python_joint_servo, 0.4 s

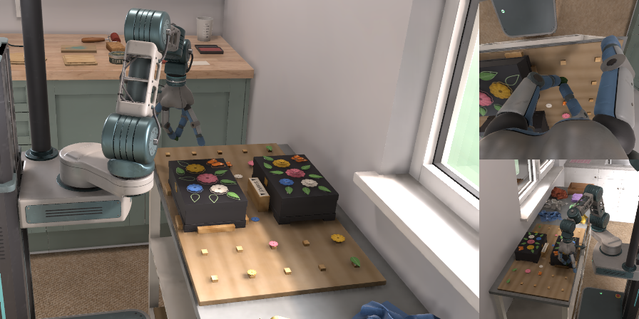R joints 52 -117 20 100 0 59 25, 328 225 148, 1 1 -100, 76 65 1, 4, tips 0 -9 158, 100 0 155, 0 13 158, -103 0 153. Torso joints 535. Base. Camera 45 -1431 837, 26 87 -42, 96 -26 7
arm.servo_j([0.903, -2.039, 0.343, 1.748, 0.003, 1.037, 0.431])
arm.gripper.move(0.004)
arm.move_thumb(0.000, -0.009, 0.158)
arm.move_index(0.100, 0.000, 0.155)
arm.move_middle(0.000, 0.013, 0.158)
arm.move_ring(-0.103, 0.000, 0.153)
torso.move(0.535)
base.move(0.000, 0.000, 0.000)

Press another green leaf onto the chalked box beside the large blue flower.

arm.servo_j([1.131, -2.049, 0.135, 2.038, 0.005, 0.970, 0.364])
arm.gripper.move(0.000)
arm.move_thumb(0.000, -0.002, 0.154)
arm.move_index(0.097, 0.000, 0.156)
arm.move_middle(0.000, 0.002, 0.152)
arm.move_ring(-0.102, 0.000, 0.154)
